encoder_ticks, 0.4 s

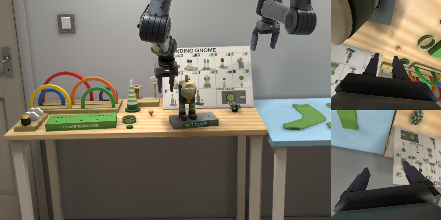R joints -21 -8 4 126 47 -85 -56, 335 -301 273, 31 0 -95, -1 100 0, 94. L joints -21 23 -22 105 -10 -56 28, 333 190 136, 35 -9 -93, 23 97 0, 40. Torso joints 786. Base. Camera -1465 908 614, 89 -35 -29, -38 -93 -3
1807,1953,2095,3484,2583,1081,1415,94,1814,2313,1793,3245,1934,1412,2367,40,786,0,0,2048

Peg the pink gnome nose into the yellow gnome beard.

1807,1953,2095,3484,2583,1080,1415,94,1887,2303,1832,3051,1884,1544,2351,40,786,0,0,2048
